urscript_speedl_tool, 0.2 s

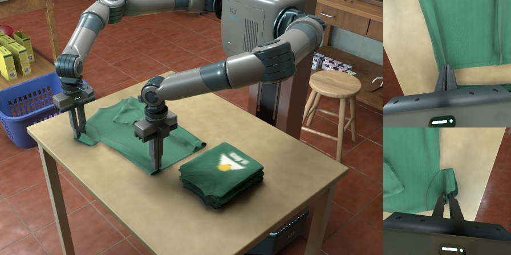R -385 921 1301, 0 100 0, -75 0 -66, 15. L -106 908 1116, -4 100 -3, 74 5 67, 2. Base. Camera 936, 0 57 82, 100 -1 0

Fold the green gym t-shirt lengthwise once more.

speedl(in_tool([0.001, -0.009, 0.003, 0.00, 0.00, 0.00]), a=5) # right
rq_move(231) # right
speedl(in_tool([0.000, 0.000, 0.000, 0.00, 0.00, 0.00]), a=5) # left
rq_move(255) # left
set_base([0.000, 0.000, 0.00])
